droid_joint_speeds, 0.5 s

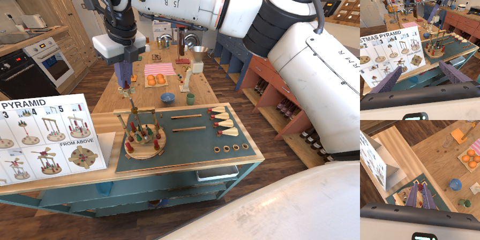R joints 110 12 -93 70 -83 75 26, 600 21 270, 36 23 -90, 55 -83 1, 16. L joints -21 43 75 138 -70 97 -8, 306 345 261, 65 -51 -56, -54 -83 12, 128. Torso joints 387. Base. Head -21 47. Camera 145 -28 497, 64 -24 -73, -35 -94 0

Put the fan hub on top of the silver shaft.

[0.26, 0.12, 0.11, 0.43, 0.15, 0.17, 0.34, 1.00, 0.00, 0.00, 0.00, 0.00, 0.00, 0.00, 0.00, 0.00, 0.000, 0.000, 0.000, 0.000, 0.00, 0.00]
